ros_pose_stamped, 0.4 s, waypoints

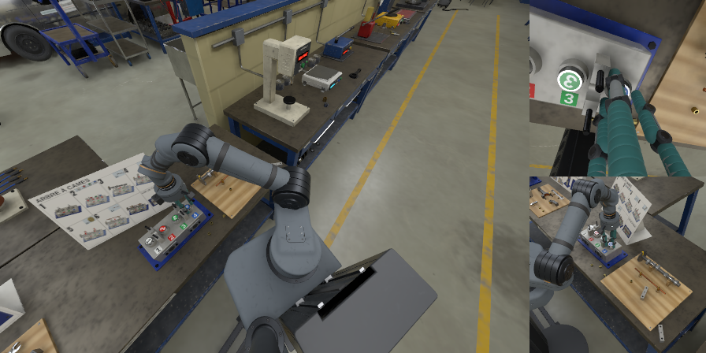R 504 252 98, 0 0 -100, 99 -15 0, 37. Base. Camera 2 131 853, 49 -30 -81, -52 -85 0
pose: {position: {x: 0.5044, y: 0.2525, z: 0.0985}, orientation: {x: 0.758, y: 0.652, z: 0.002, w: 0.001}}
gripper: {position: 0.0375}
base: {forward: 0.0000, left: 0.0000, turn_left: 0.000}

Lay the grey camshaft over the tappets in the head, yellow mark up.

pose: {position: {x: 0.5094, y: 0.2455, z: 0.1221}, orientation: {x: 0.772, y: 0.636, z: 0.002, w: 0.001}}
gripper: {position: 0.0505}
